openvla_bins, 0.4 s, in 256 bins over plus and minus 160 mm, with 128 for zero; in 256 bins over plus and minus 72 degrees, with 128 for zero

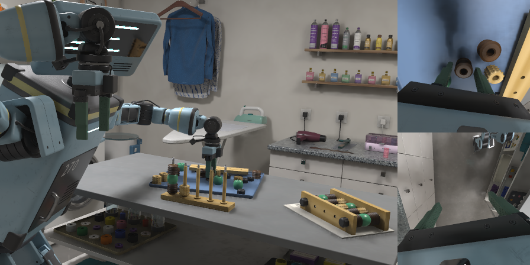R -217 -7 921, -4 99 15, 14 -15 98, 110. L 51 174 1900, -4 99 15, 37 -13 92, 50. Base. Camera 1338, 4 -99 -15

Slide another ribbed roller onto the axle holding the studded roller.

128 128 128 128 128 128 255 128 128 128 128 128 128 59 128 128 128
